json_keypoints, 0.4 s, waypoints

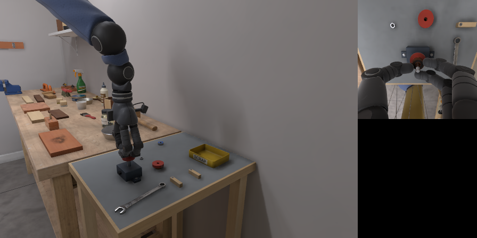R 531 -531 80, 0 1 -100, -62 -79 0, 10, tips 0 -20 159, 15 21 161, -15 4 157. Base. Camera -61 -886 405, 92 27 -29, 29 -96 1
{"arm": {"points": [530.9, -531.4, 199.8, 540.1, -518.9, 79.8, 521.7, -542.4, 79.7], "thumb": [0.0, -19.7, 158.9], "index": [15.2, 21.1, 160.8], "middle": [-15.2, 4.2, 157.3]}, "base": [0.0, 0.0, 0.000]}

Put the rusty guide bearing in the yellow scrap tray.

{"arm": {"points": [534.8, -535.9, 254.4, 540.9, -527.3, 134.5, 528.5, -543.1, 134.4], "thumb": [0.0, -14.0, 156.3], "index": [15.2, 12.2, 156.8], "middle": [-15.2, 4.0, 157.2]}, "base": [0.0, -0.1, 0.000]}
